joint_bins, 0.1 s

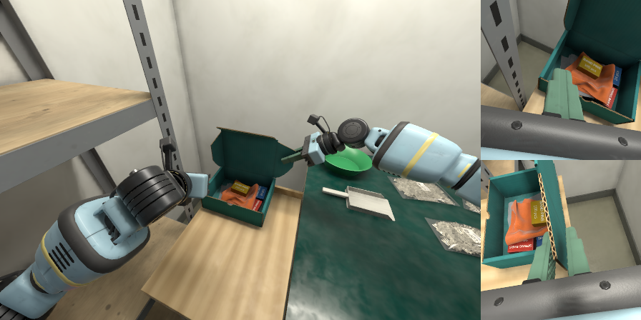R joints 113 50 -84 78 119 -47 -48, 677 -234 177, 41 67 -61, 87 -49 5, 14. L joints 83 21 -51 118 18 -90 48, 586 55 206, 80 -21 -56, -25 -97 0, 0. Torso joints 359. Base. Head -8 36. Camera 217 -12 526, 80 -11 -59, -14 -99 0

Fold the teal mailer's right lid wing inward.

128 128 128 128 128 128 128 20 128 128 128 128 128 128 128 0 128 128 128 128 128 128
